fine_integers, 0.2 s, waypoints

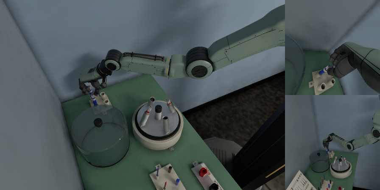R 875 81 964, 10 0 -99, 99 -1 10, 25, tips 19 35 149, 31 78 150, 8 79 150, -13 48 80. Base. Camera 448 626 1669, 18 -63 -76, -97 -26 -2
87497,8104,96353,21774,21614,1082,2473,1927,3470,14902,3068,7789,15021,806,7918,14982,-1318,4833,7955,0,0,0

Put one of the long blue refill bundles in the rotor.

87510,8107,94338,21765,21602,1107,1602,1927,3970,14902,3068,7189,15021,806,7418,14982,-1321,4791,7907,-5,-1,0
